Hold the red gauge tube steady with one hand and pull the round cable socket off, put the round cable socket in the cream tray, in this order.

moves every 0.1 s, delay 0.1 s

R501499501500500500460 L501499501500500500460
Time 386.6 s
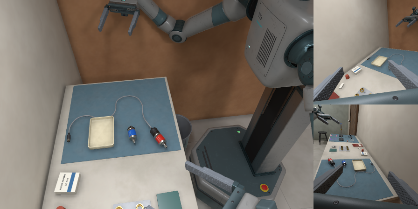C547 R457635487478533408403498523128e535669547 L510630310426527561564504576128e621665294

R504502494501498500460 L501502506499501499460
R509506483502495500460 L502507515498502498460
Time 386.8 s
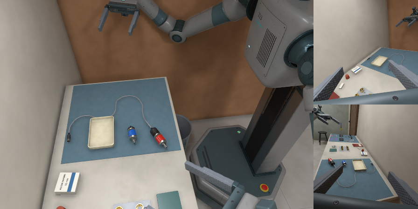C547 R457635487478533408403498523114e535669547 L510630310426527561564504576128e621665294

R515512468503492501472 L502514526497503497500
R521517455504489501500 L502521536497504497500
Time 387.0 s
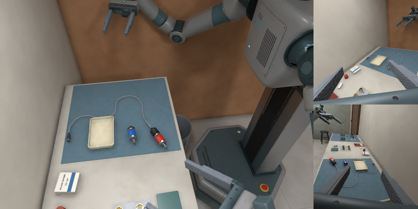C547 R458636483481534408402498520088e535669546 L510631312427529562565504576128e621665294

R525521447505488501500e496511474 L501525543497504496460
R527523443505487500500e495512470 L501527546496505496475
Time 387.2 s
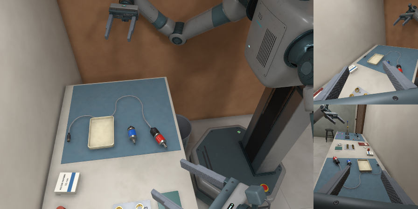C547 R462640476486536408401497513088e534671544 L510635318429531563567504574086e622666295

R527524442505487500500e495512469 L502528547496505496500
R527525442505487500500e495510469 L502529547496505496500
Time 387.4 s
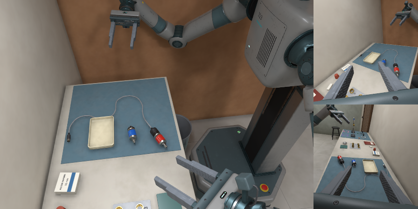C547 R466644466493539408400496506070e534673539 L510640326431535564569504572070e622668296

R527525443505487501500e495509469 L502529546496505496500
R527526443505487501500e495508468 L502529546496505496500
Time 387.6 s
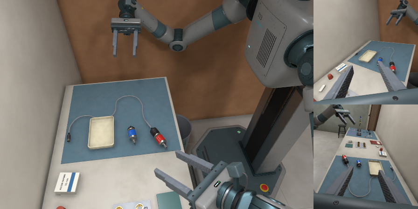C547 R470648456500542409400496498070e533675534 L510645334434538565571504570070e622670298

R527527444505487501500e495507467 L502530545496505496500
R527527444505487501500e495506465 L501531545496505495500
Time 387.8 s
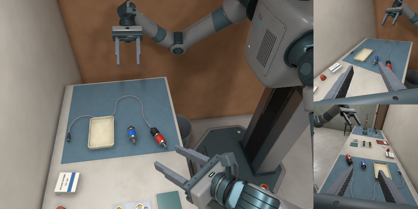C547 R475653446507545411401496490070e532676529 L510650341437541566573504568070e622671299

R527528445505487501500e496505465 L501531544496505495500
R526529446505487501500e496504464 L501532544496505495500
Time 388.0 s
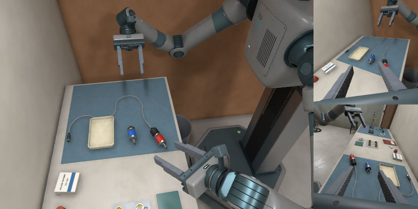C547 R479657436513548413402496483070e532678523 L510656349440544567575504566070e621673300

R526530446505487500500e496503463 L501533543496505496500
R526531447505487500500e496502463 L500534542496505496500
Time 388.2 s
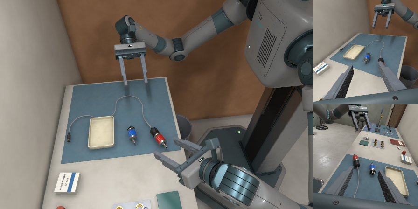C547 R484663427520550416403496475070e531679517 L510661356443547567577503563070e620674302

R526532448505487500500e497502462 L500535540496505496500
R525534449505487501500e498501462 L500536539496505496500
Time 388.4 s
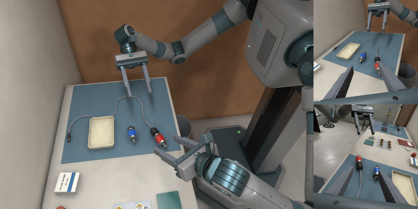C547 R488668417527553419406497467070e531679511 L510667363446550568579502561070e618676304

R524533453505487501500e498499463 L500536537496504496500
R522532458505487501500 L500534533496504496500
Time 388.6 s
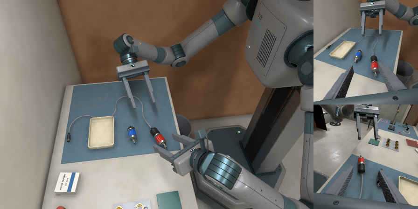C547 R492674409533555423408498460070e530679504 L509674370449553568581502559070e616679306

R519528467505489501500 L500529527496504496500
R515523475504490501500 L500524520497504496500
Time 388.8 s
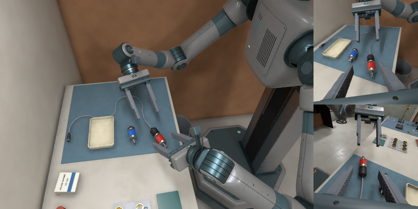C547 R495680401538557428412499453070e530679498 L509680375452555568582501557070e614681309

R510516484503493501500 L500516513497503497500
hold
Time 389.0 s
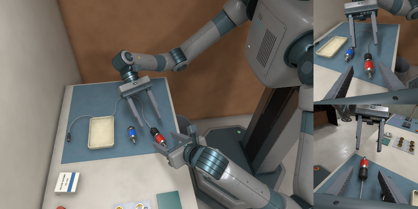C547 R498684397542559431415500448070e529678494 L509684378455558568584500555070e613682310

L501502503
L501500502500500500500
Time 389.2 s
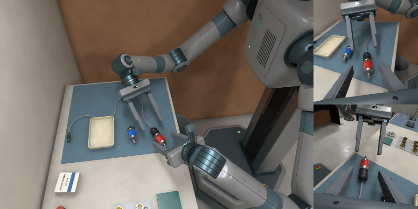C547 R499685396543560433416500446070e529678492 L509685379456559568584500554070e611683311

R501499501
hold
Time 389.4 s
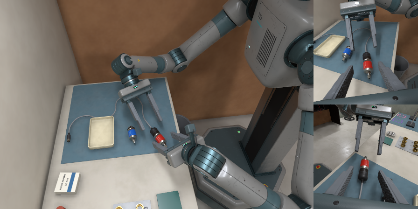C547 R499685396543560433416500446070e529678492 L509685379456559568584500554070e611683311

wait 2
R501498502 L501498501
L502497501
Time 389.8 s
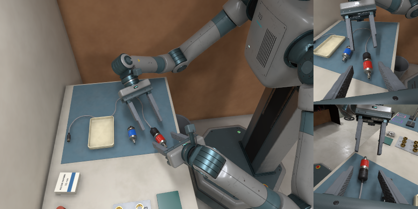C547 R499685396543560433416500446070e529678492 L509685379456559568584500554070e611683311

hold
hold
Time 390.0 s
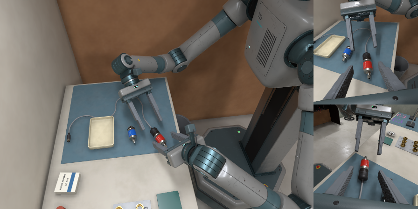C547 R499685396543560433416500446070e529678492 L509685379456559568584500554070e611683311

hold
R504506500500500500482 L498505508500500500482
R506513499 L495512515
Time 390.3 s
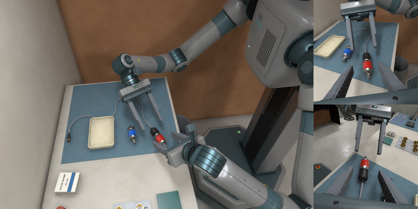C547 R499685396543560433416500446070e529678492 L509685379456559568584500554070e611683311

R508521496500501500500 L493519520500501500500
R508523495 L492523520
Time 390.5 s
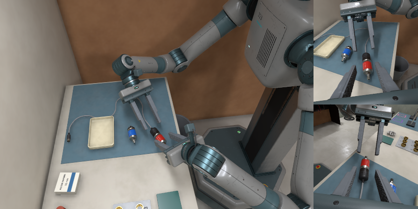C547 R499687396543560433416500446052e530678493 L509687381456559568584500554052e611684312

R508520494 L494521516e495513518
R506514495 L496516511
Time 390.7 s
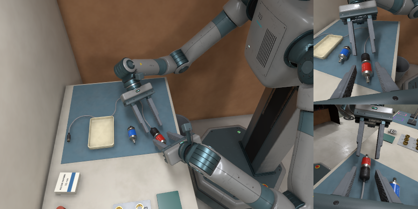C547 R501691395543560432415500447052e532680493 L507690384457559569584500554052e610686315

R504508497 L498509506
hold
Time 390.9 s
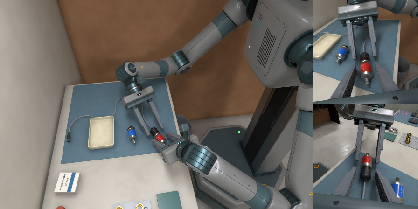C547 R502694393543560432415500447052e533681492 L506694387457559569585500553052e609688318

hold
R501499501500500500460 L501499501500500500460
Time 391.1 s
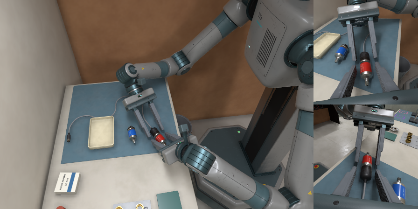C547 R502695393543560432415500447052e533682492 L506695387457559569585500553052e610689318

R501499501500500500460 L501499501500500500460
R501499501500500500460 L501499501500500500460
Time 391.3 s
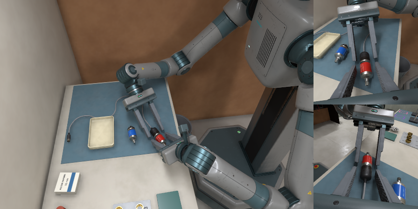C547 R502695393543560432415500447045e533682492 L506695387457559569585500553045e609689318

R501499501500500500490 L500499501499500500490
R501499501500500500490 L500499501499500500490
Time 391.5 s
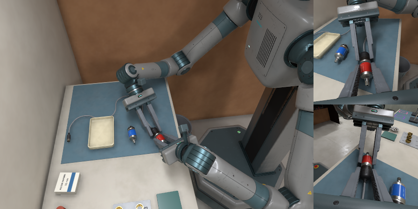C547 R502695393543560432415500447031e533682492 L506695387457559569585500553031e610689318

R501499501500500500490 L500499501500500500490
hold
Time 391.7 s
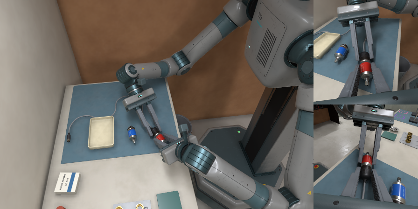C547 R502695393543560432415500447031e533682492 L506695387457559568585500553031e609689318

hold
hold
hold
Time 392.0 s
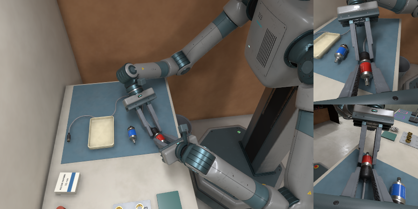C547 R502695393543560432415500447031e533682492 L506695387457559569585500553031e609689318

hold
R499499503e501501498
R498499505
R496499508
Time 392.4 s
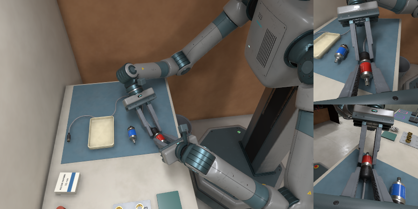C547 R502695393543560432415500447031e534682492 L506695387457559569585500553031e609689318

R495499511 L501499500
R493499513
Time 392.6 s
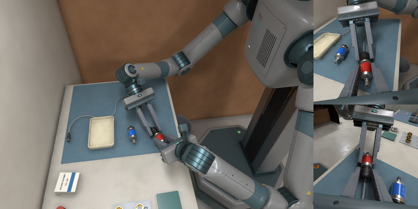C547 R502695394543560432415500447031e534682492 L505695388457558569585499553031e609689319

R492499515
R490499517
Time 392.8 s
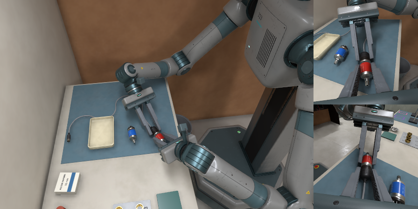C547 R501695394543559432416500446031e534682492 L505695389457558569585500553031e609689319

R489499519
R488499519
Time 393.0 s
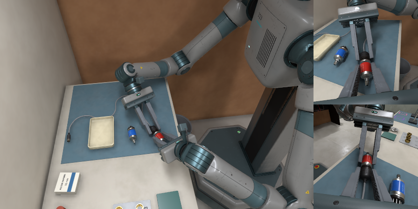C547 R501695396544558432416500446031e533682493 L505695389457557570585499553031e609690320

R489499518
R495499509 L502499499499500500500
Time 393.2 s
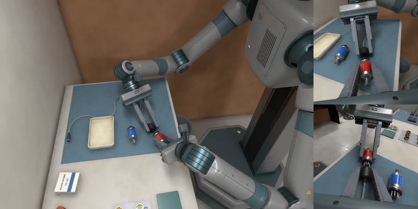C547 R498695399543560432415500447031e533681495 L505695387457559569585500553031e609689319

hold
hold
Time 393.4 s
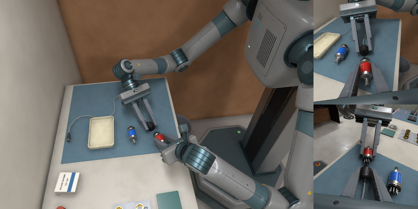C547 R497695401543560432415500447031e532681496 L506695387457559569585500553031e609689318

hold
R500489500500503501500 L501499501500500500525
R498477499500506500500
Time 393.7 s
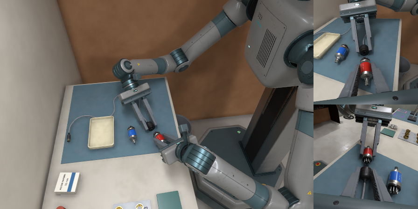C547 R497695401543560432415500447031e532681496 L506695387457559569585500553031e609689318

R496462497500509500500e496496498
R493452496499510500500e492492495 L501498501
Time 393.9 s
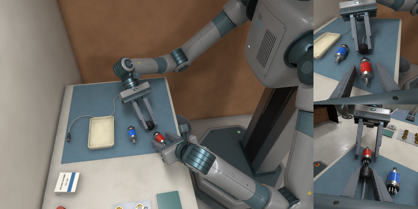C547 R497692400540560431414500449031e532681497 L506695387457559569585500553056e609689318

R489443493499511500500e487486491 L502493499
R482438490499511500500e480478489 L503486497
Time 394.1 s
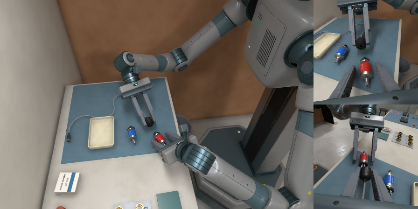C547 R496685400536560429411500454031e531680496 L506695387457559569585500553056e609689318

R474438486500512500500e475471485 L505478494
R465443483500512500500e473466482 L506473491
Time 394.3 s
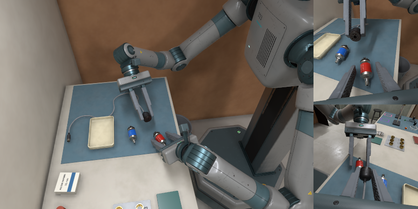C547 R493675398532560427408500460031e528677495 L506693387457559569585500553056e609688318

R454456480500512500500e475465479 L508471489
R446472479499512500500e477466479 L509470488
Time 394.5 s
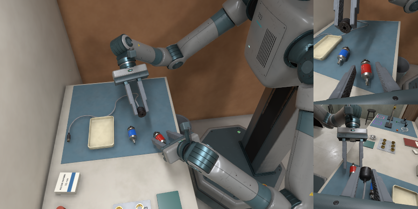C547 R487665395527560425406500467031e523671492 L507689385457559568584500553056e609687316

R440495480500513500500e484473481 L510470487
R440514483500513501500e490481484 L510471486
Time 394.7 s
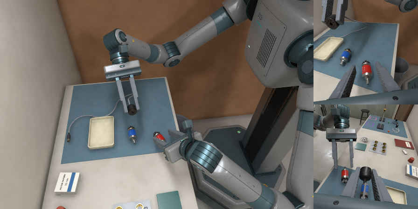C547 R479659391522560423404501473031e519665488 L508684383457559568584500554056e608684313

R443532488500513501500 L511471486
R449543493500513502500 L511473485
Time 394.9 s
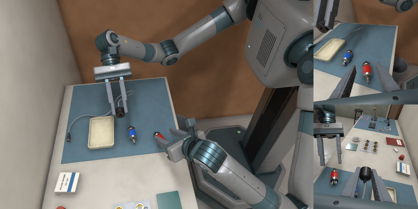C547 R468660388517560422402501480031e517661485 L510679380457559568584500554056e608682310

R457549498500513501500 L511476487
R466548501500513501500 L509481489
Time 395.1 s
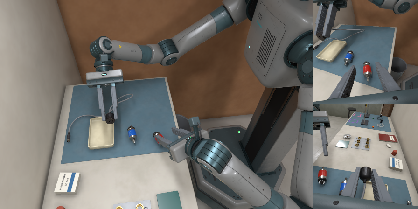C547 R459667386512560421401501486031e516660484 L511675378457559568584500554056e609679307

R475541503500512501500 L506488493
R483532504500509501500 L503493497
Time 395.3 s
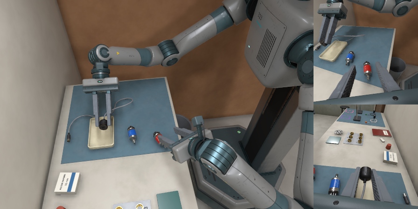C547 R453675386506560420400501494031e517661483 L513671375457559568584500554056e610677305

R490521504500506501500
hold
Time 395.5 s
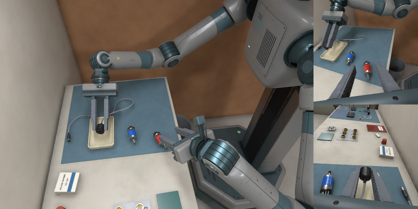C547 R449681386501560420400501500031e518663484 L514670374457559568585500553056e610676304

hold
hold
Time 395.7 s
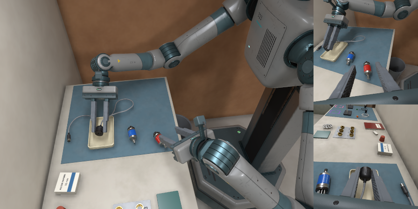C547 R448684386499560420400500502031e519664484 L514670374457559569585500553056e610676304

hold
R501512501e503503495
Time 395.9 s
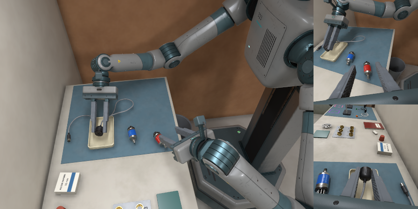C547 R448684386498560420400500502031e519664484 L514670374457559569585500553056e610676304

R500523502e505506494
R501529501
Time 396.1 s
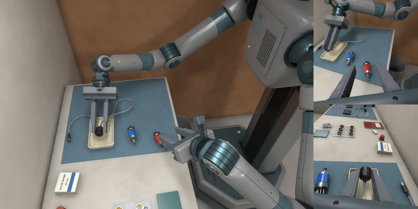C547 R448686387498560420400500502031e520665484 L514670374457559569585500553056e610676304

R500524501
R501514501 L501499501
